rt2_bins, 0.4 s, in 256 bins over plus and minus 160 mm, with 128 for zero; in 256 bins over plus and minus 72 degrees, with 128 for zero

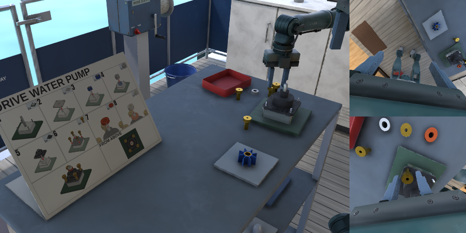R 400 -392 965, 0 0 -100, -100 4 0, 38. L 472 89 1267, 0 0 -100, 0 -100 0, 110. Base. Camera 860 672 1510, -8 -85 -53, -100 9 1

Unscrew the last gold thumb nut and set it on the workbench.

0 128 128 127 127 128 81 218 128 128 128 128 128 128 0 128 128 128
